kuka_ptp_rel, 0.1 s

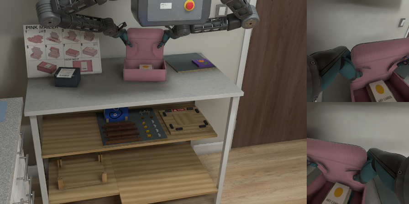R joints 28 55 -83 134 -20 -63 119, 362 -68 1075, 24 50 -83, 97 -20 15, 3, tips 14 27 124, 20 45 124, 3 46 125, -13 51 120. L joints 32 65 -76 127 3 -27 95, 392 93 1079, 2 -57 -82, -97 19 -16, 2, tips 15 -32 124, 23 -48 125, 4 -49 124, -13 -57 120. Torso joints 754. Base. Camera -1503 495 1732, 85 -25 -47, -26 -96 4

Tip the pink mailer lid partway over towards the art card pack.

R: PTP_REL {A1 -1.98, A2 -0.62, A3 -1.23, A4 -0.76, A5 -6.81, A6 -0.88, A7 1.11}
R: GRIP(0.0)
R: SET_thumb({thumb_x -0.1, thumb_y 1.5, thumb_z -0.5})
R: SET_index({index_x 0.1, index_y -1.2, index_z -0.6})
L: PTP_REL {A1 -7.05, A2 -0.17, A3 4.71, A4 -0.05, A5 -10.82, A6 1.61, A7 5.27}
L: GRIP(0.0)
L: SET_middle({middle_x 0.5, middle_y 1.1, middle_z -0.7})
